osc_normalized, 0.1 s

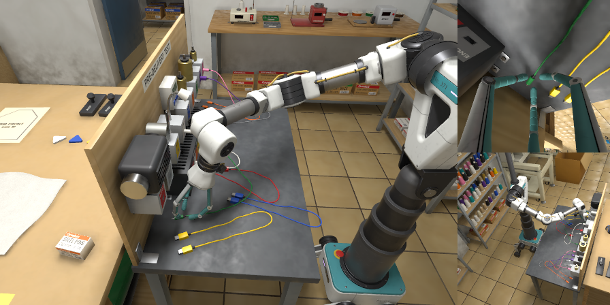R 719 84 26, 37 11 -92, -28 96 0, 30, tips 0 -21 200, 18 11 200, -19 11 199. Base. Camera 561 629 740, 3 -77 -64, -100 -4 1

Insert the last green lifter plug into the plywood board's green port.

[-0.003, 0.005, -0.009, 0.000, 0.000, 0.000, 0.66, 0.000, 0.000, 0.000, 0.000, 0.000, 0.000, 0.000, 0.000, 0.000, 0.000, 0.000, 0.000]
